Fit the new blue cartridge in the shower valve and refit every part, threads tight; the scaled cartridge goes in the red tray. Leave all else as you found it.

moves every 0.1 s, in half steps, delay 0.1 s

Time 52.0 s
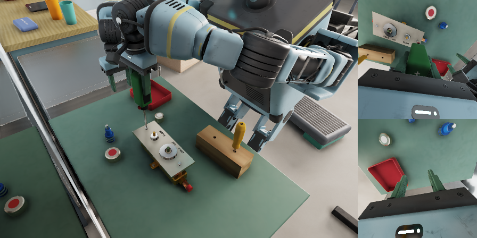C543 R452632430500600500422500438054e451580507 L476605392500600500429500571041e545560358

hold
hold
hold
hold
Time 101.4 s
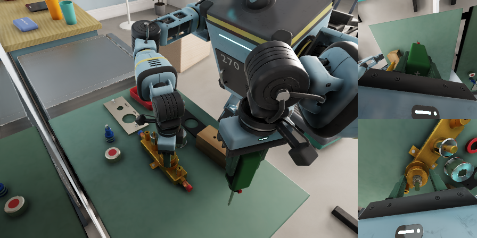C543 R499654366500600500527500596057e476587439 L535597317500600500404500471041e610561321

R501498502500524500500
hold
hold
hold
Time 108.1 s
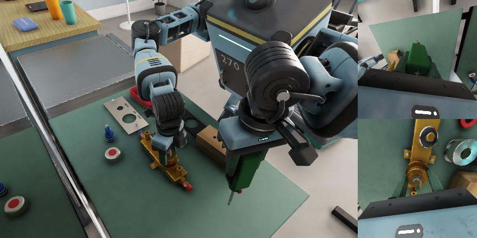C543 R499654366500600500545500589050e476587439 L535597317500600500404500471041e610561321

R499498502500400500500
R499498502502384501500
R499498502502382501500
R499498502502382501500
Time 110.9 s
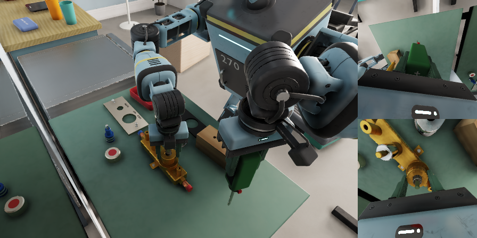C543 R499652366500600500599500516050e476590439 L535597317500600500404500471041e610561321

R500478500
R500456500e500470500
R502436501
R499426502500502500500
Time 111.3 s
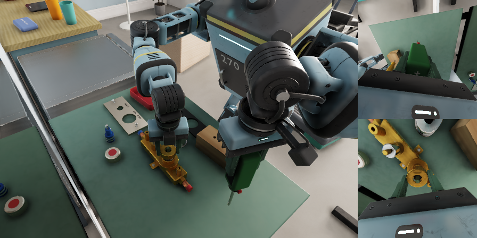C543 R498646366500600500599500516050e476587439 L535597317500600500404500471041e610561321

R486444504500514500500
R467466507500528500500
R439492512500546500500
R419512517500562500500
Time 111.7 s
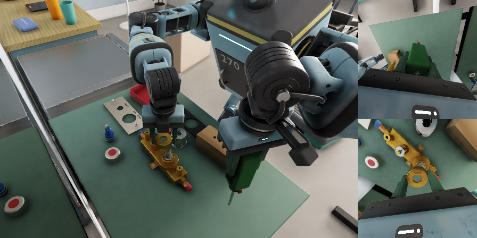C543 R494636367500600500600500501050e474580441 L535597317500600500404500471041e610561321

R414536518500570500500
R419552517500572500500
R434568513500572500500
R449582511499572502500
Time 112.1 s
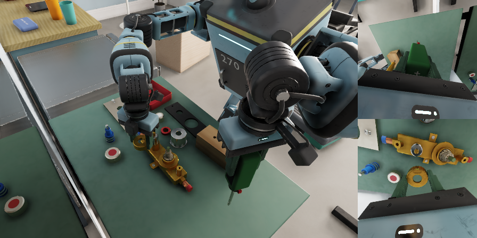C543 R474647370501600500583500444050e469586447 L535597317500600500404500471041e610561321

R467586507499570502500
R480584505499562502500
R493566502498542501500
R500544500498520499500
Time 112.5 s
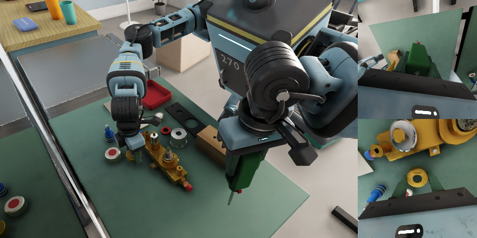C543 R469665371500600500550500413050e469596447 L535597317500600500404500471041e610561321

R500522500500506500500
R500512500500502500512
hold
hold
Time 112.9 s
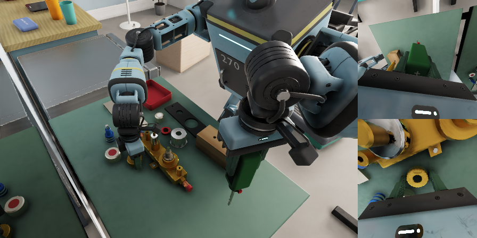C543 R469668371500600500547500412062e470598447 L535597317500600500404500471041e610561321

hold
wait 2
R500474500
R502448499500500500490
R515424498
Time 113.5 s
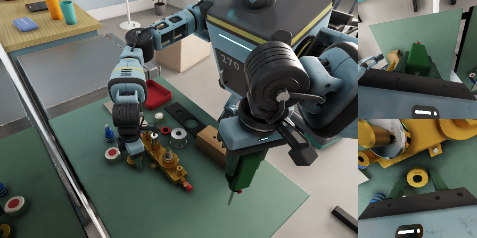C543 R469664371500600500547500412062e469595448 L535597317500600500404500471041e610561321

R533412495500500500485
R553412488e507446490
R573424485500500500495
R587440485
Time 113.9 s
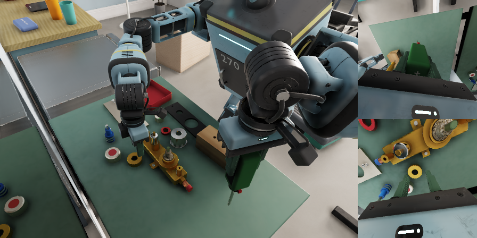C543 R475648370500600499547499412043e469587447 L535597317500600500404500471041e610561321

R592454484
R580474483
R562498486
R535530493
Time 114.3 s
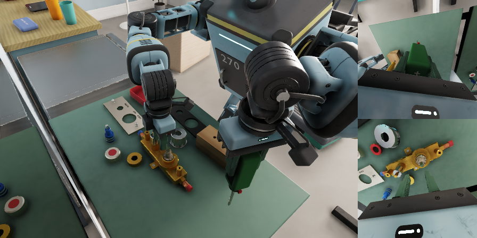C543 R496638366500600500547500412038e475581440 L535597317500600500404500471041e610561321

R511556499
R500560500
R500546500
R500526500
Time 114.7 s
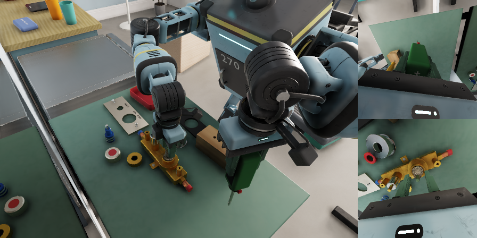C543 R499647366500600500547500412038e476586439 L535597317500600500404500471041e610561321

hold
hold
R499500502500500500472
hold
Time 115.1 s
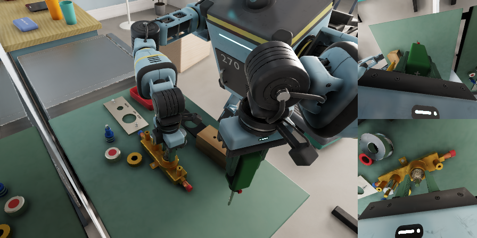C543 R499651366500600500547500412038e476588439 L535597317500600500404500471041e610561321

hold
hold
hold
hold
R500480500
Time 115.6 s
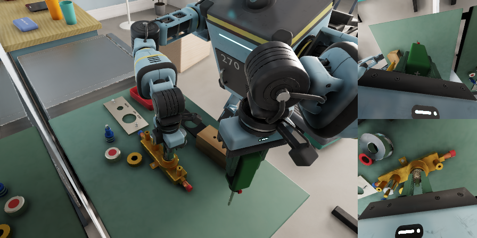C543 R499651366500600499547500412019e476588439 L535597317500600500404500471041e611561321

R500458500
R500434500
R499422502
R500410508
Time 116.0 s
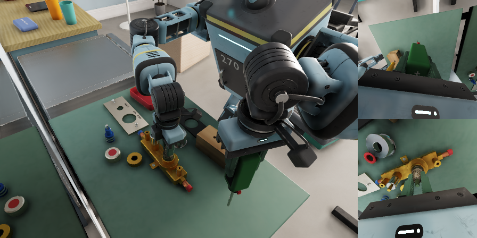C543 R498643366500600500547500412019e475583440 L535597317500600500404500471041e610561321

R497422520
R490466551
R480488578
R476494595e440498581
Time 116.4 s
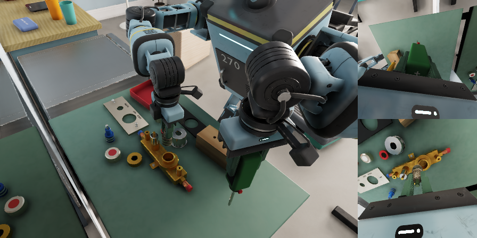C543 R497631373500600499547500412019e472577444 L535597317500600501404500471041e611561321

R475502605e442502588
R477508606e449500592
R475510605e458500592
R475512605e463504596
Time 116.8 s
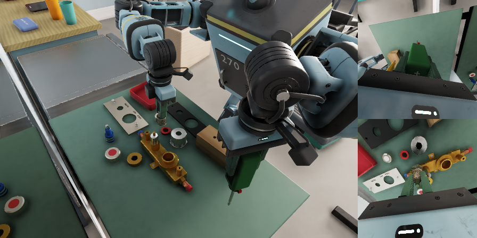C543 R491631395500600499547499412019e459577463 L535597317500600500404500471041e610561321

R475516605e468510599
R475516605e476510601
R477518606e484510603
R477520606e491514607
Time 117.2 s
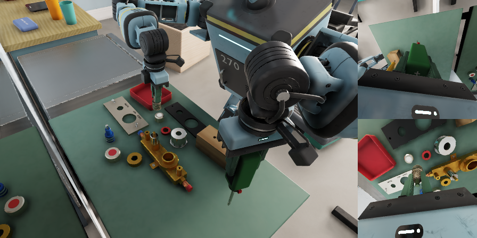C543 R485634418500600499547499412019e452578485 L535597317500600500404500471041e610561321

R475520603e499514610
R475522603e506518612
R475522603e516516613
R476522601e526516615
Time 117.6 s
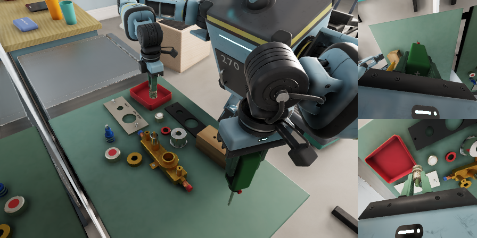C543 R480639441500600499547499412019e451581510 L535597317500600501404500471041e610561321

R478522595e534516609
R483524576e533514584
R490520551e525512553
R495510524e513506522
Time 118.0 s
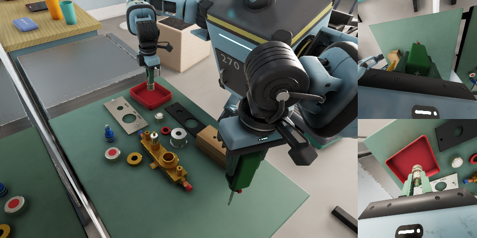C543 R475644460500600499547500412019e459585536 L535597317500600500404500471041e611561321

Re503502505
hold
hold
hold
hold
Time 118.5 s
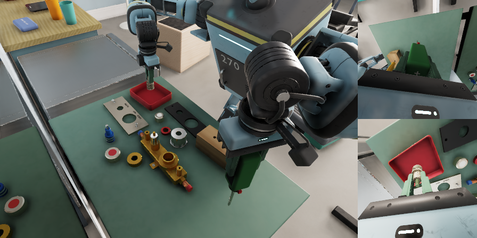C543 R475645461500600500547500412019e459585536 L535597317500600500404500471041e610561321

R498508499
R496516499
R498518499502498499500
R498518499
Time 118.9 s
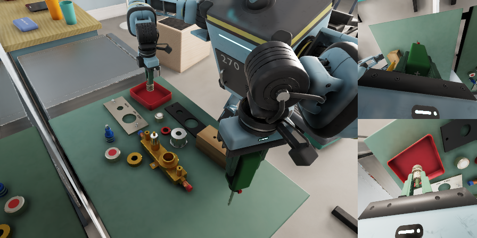C543 R475647461500600500547500412019e459586536 L535597317500600500404500471041e610561321

R498526501500500500500e500508500
R499536502e501510498
R499540502e500514494
R500538500e498512491
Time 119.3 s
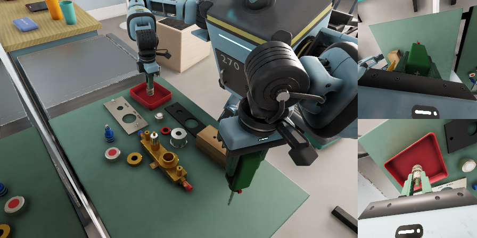C543 R474653461500600500548500412019e459588536 L535597317500600500404500471041e610561321

R500526500e500510494
R500528500500500500519e499508498
R500526500e498506499
hold
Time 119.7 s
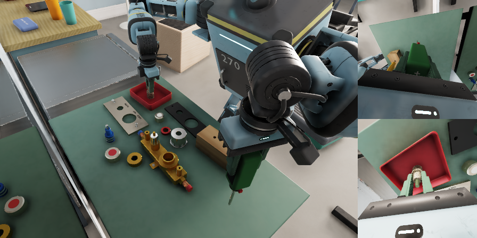C543 R475659461500600500548500412036e459590535 L536597317500600500404500471041e610561321

hold
hold
hold
R499488504
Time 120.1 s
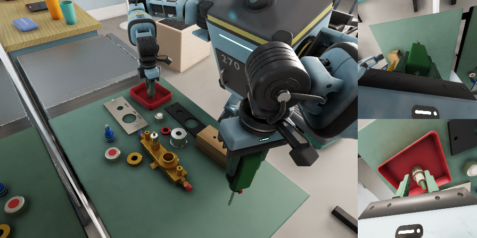C543 R475659460501600499548499412038e459590535 L536597317500600500404500471041e610561321

R499464504
R498442499
R498436493
R486456469
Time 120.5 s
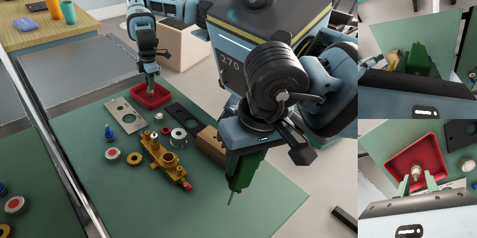C543 R474650460500600500548500412038e459588535 L535597317500600500404500471041e610561321

R470480444e476484444
R459492422
R455496409
R454500404
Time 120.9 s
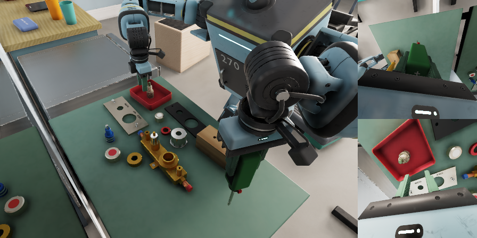C543 R466646444501600501548500412038e453584520 L535597317500600500404500471041e610561321

R454500406
R452502406e489496412
R452502406e494496409
R452502406e500500411
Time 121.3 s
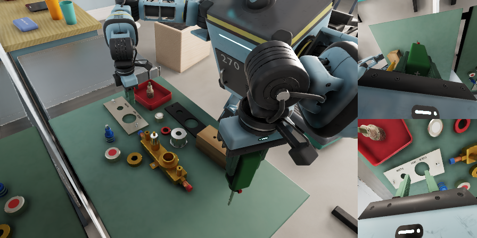C543 R457646426501600501548500412038e451584504 L535597317500600500404500471041e610561321

R454504406e505504408
R454504406
R454506410
R462502429
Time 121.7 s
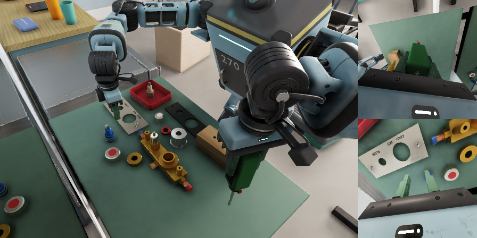C543 R447647405501600501548500412038e452585484 L535597317500600500404500471041e610561321

R474502451
R486502475
hold
hold
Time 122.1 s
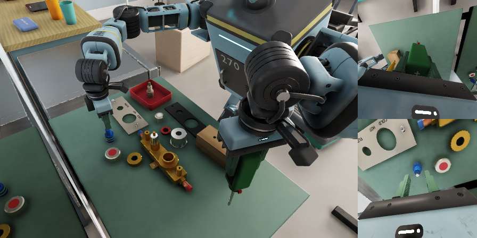C543 R443647395501600501548500412038e455586471 L535597317500600500404500471041e610561321

hold
hold
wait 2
R498500501
hold
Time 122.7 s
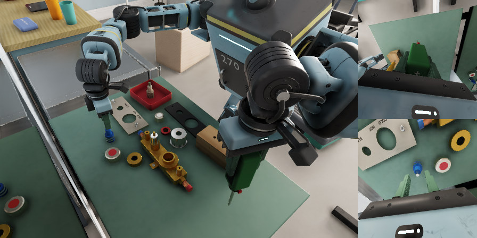C543 R442647396500600500548500412038e455586471 L535597317500600500404500471041e610561321

hold
hold
R500512500
R498526499
R499536498
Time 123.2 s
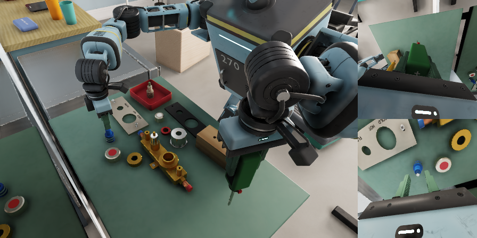C543 R442648396500600500548500412038e455587471 L535597317500600500404500471041e610561321

R501538498
R502536501
R500528500
R500514500
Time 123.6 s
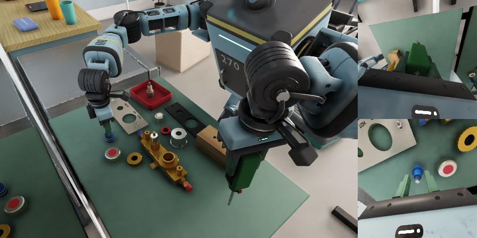C543 R442657395500600500548500412038e456591470 L535597317500600500404500471041e610561321

hold
hold
R500500500498500499472
hold
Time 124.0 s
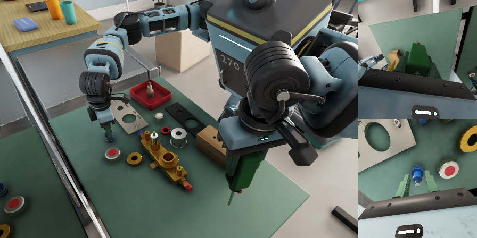C543 R442658395500600500548500412032e456592471 L535597317500600500404500471041e610561321

R499500502500500500500
hold
hold
hold
R505476497
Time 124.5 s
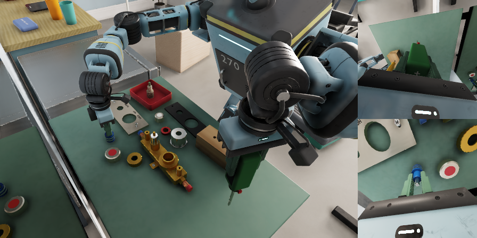C543 R442658395500600500548500412019e456592471 L535597317500600500404500471041e610561321

R512452493
R532436482
R554432469
R571436460
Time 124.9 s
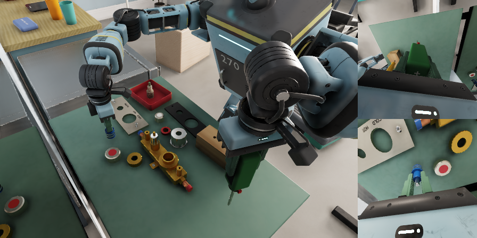C543 R447648393500600500548500412019e456586469 L535597317500600500404500471041e610561321

R581446456
R586456453e523470456
R588464452
R590470452
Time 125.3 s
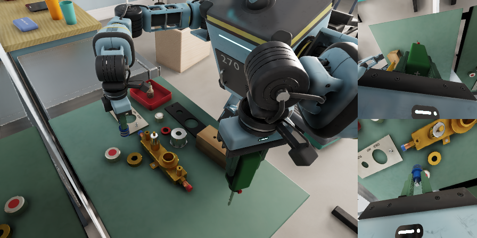C543 R463637384500600500548500412019e460581462 L535597317500600500404500471041e610561321

R591478451
R591486449
R591496451
R583512455
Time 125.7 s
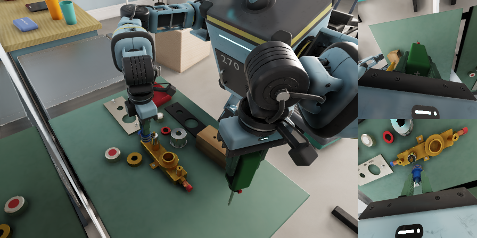C543 R485632372500600500548500412019e470578446 L535597317500600500404500471041e610561321

R571526462
R544536477
R519538491498500501500
R505524497
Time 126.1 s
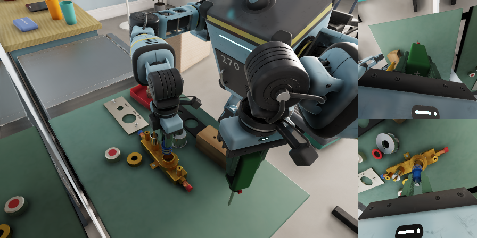C543 R498639366500600500548500412019e476582440 L535597317500600500404500471041e610561321

R500506500500500500500
hold
hold
hold
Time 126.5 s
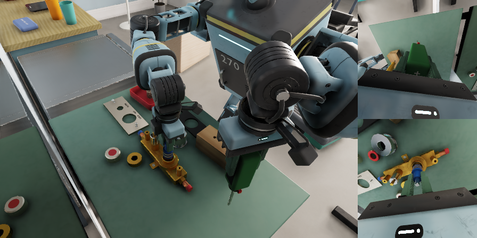C543 R498641365500600500548500412019e476582439 L535597317500600500404500471041e610561321

hold
R500512500
R500526500
R502532501
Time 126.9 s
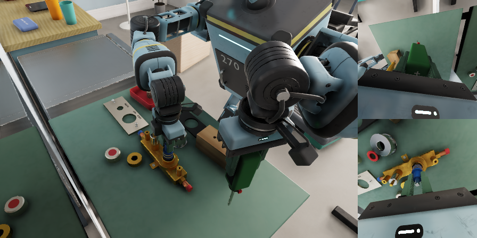C543 R498643365500600500548500412019e476584439 L535597317500600500404500471041e610561321

R500532500
R500538500
R500542500
R498540499
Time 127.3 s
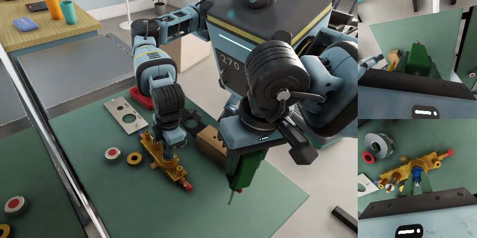C543 R499648366500600500548500412019e476586439 L535597317500600500404500471041e610561321

R498538499
R500536500
R500542500
R500544500
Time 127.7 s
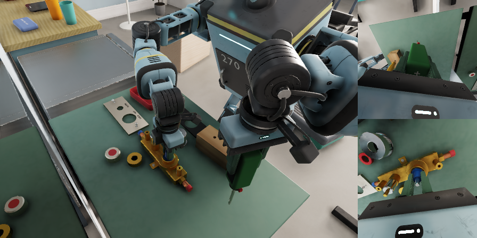C543 R498651365500600500548500412019e476588439 L536596318500600500404500471041e610561321

hold
hold
hold
R500522500
R500504500
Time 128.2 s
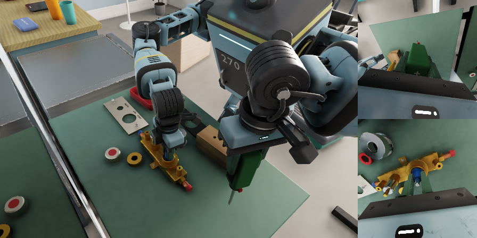C543 R498651365500600500548499412019e476588439 L536597317500600500404500471041e610561321

R500500500
R500500500500500500519
hold
hold
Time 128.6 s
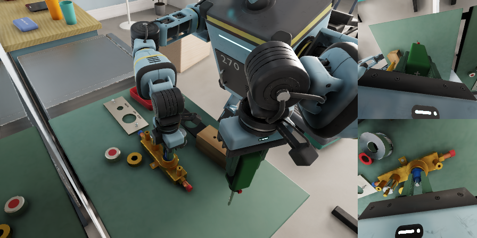C543 R498651365500600500548500412026e476588439 L535597317500600500404500471041e610561321

hold
hold
hold
R500476500
R500452500
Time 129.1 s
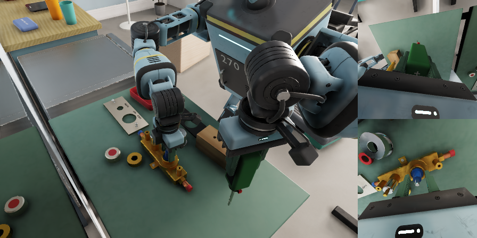C543 R498650365500600500548500412038e476587439 L535597317500600500404500471041e610561321

R498444501
R491452504500500500510
R462474508
R434504513502500501521
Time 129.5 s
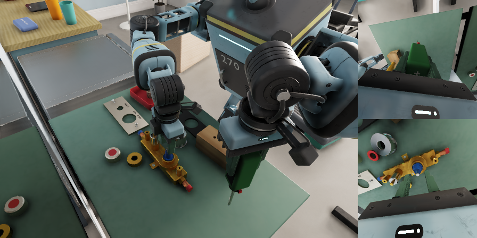C543 R497639366500600499548499412045e474582441 L535597317500600500404500471041e610561321

R416530518
R409544520500500500503
R414558520
R427564517
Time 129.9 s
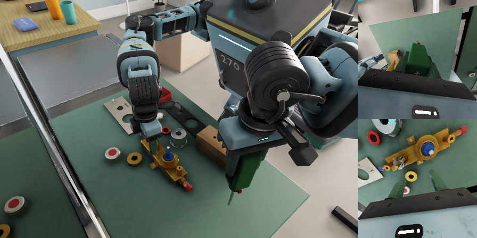C543 R478646369500600500548500412062e469587447 L535597317500600500404500471041e610561321

R451560511
R476548506
R491528502
hold
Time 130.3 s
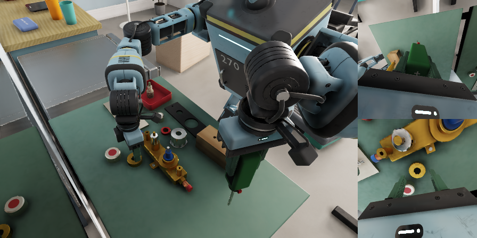C543 R469657371500600500548500412062e468592448 L535597317500600500404500471041e610561321

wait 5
R502500501
hold
hold
R500500500
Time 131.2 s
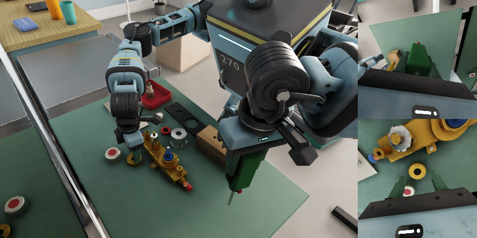C543 R469658371500600500548500412062e468593448 L535597317500600500404500471041e610561321

hold
R500502500
R502518501e504502495
R502538501
R500544500
R500540500
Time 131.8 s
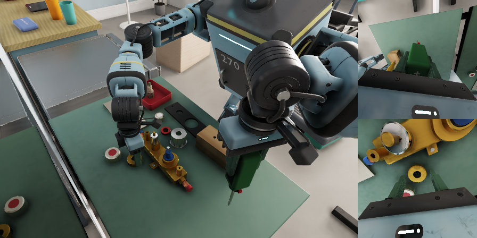C543 R469663371500600500548500412062e469594447 L535597317500600500404500471041e610561321

R500524500
hold
hold
R500500500500500500478
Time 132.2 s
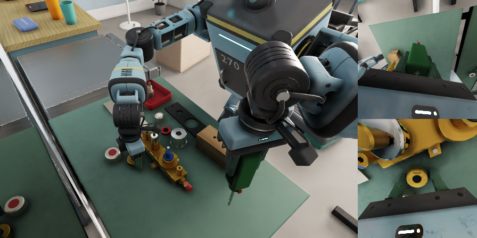C543 R469668371500600500548500412062e470597447 L535597317500600500404500471041e610561321

hold
hold
hold
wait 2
R500480500500492500500
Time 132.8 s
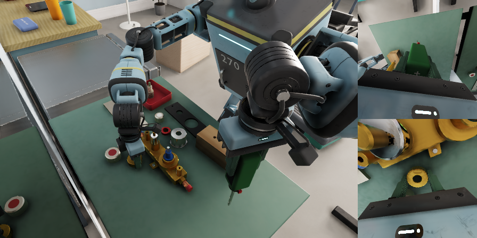C543 R469668371500600500548500412050e470597447 L535597317500600500404500471041e610561321

R502458501500482500500
R509432498500466500500
R518418497500448500500
R531412494500440500500
